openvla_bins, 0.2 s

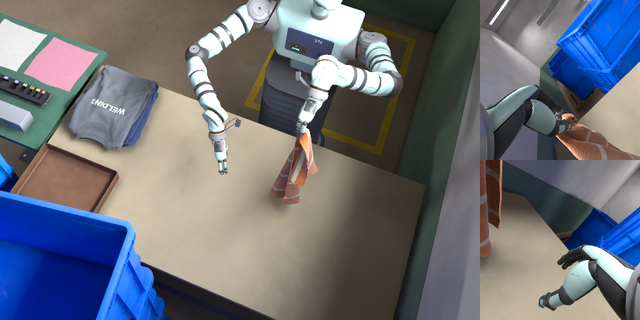R -56 11 1849, 14 48 87, -4 88 -48, 62, tips 12 2 105, 17 76 106, 4 76 105. L 188 -93 1522, -11 61 79, 36 -71 60, 1, tips 11 -27 105, 18 -40 105, 3 -42 106. Base. Camera 2671, 5 -47 -88

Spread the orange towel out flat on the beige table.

134 132 135 128 139 126 197 128 128 128 128 128 128 128 128 128 124 121 132 128 128 128 1 128 128 128 128 128 128 128 128 128 128 128 128
